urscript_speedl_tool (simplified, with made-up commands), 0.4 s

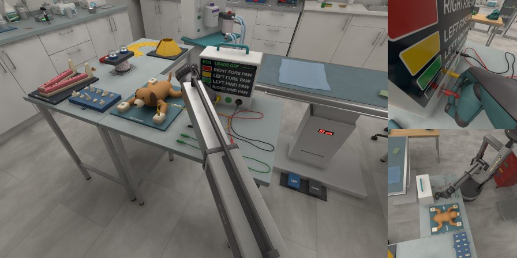R 67 555 835, -4 86 52, 94 21 -28, 0, tips 17 37 104, 20 56 103, 7 32 71, -8 29 64, -17 31 57. Base. Camera 1438, 0 67 74, 100 0 0

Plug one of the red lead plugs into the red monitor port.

speedl(in_tool([0.009, 0.000, 0.003, 0.00, 0.00, 0.00]), a=5)
rq_move(255)
set_thumb([0.000, 0.003, -0.005])
set_index([0.000, 0.000, -0.005])
set_middle([0.000, 0.001, -0.002])
set_ring([0.000, 0.000, 0.000])
set_little([0.000, 0.000, 0.000])
set_base([0.000, 0.000, 0.000])
